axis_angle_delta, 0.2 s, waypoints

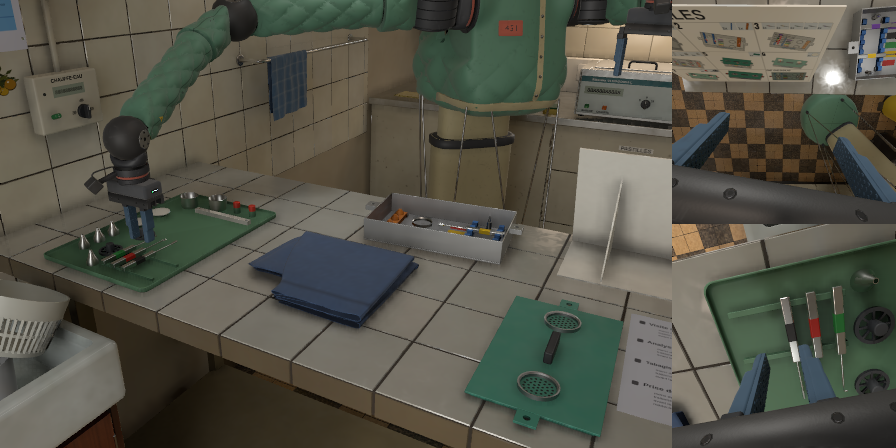R 517 -1029 78, 0 1 -100, -64 -76 -1, 32. L 657 3 397, 0 0 -100, -81 -59 0, 110. Base. Camera 1707 -849 589, -90 18 -40, 20 98 0

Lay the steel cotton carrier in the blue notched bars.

right position: 0.0 -1.3 -1.4; rotation: -0.34 0.19 -0.92 1.7
left position: 0.0 0.0 0.0
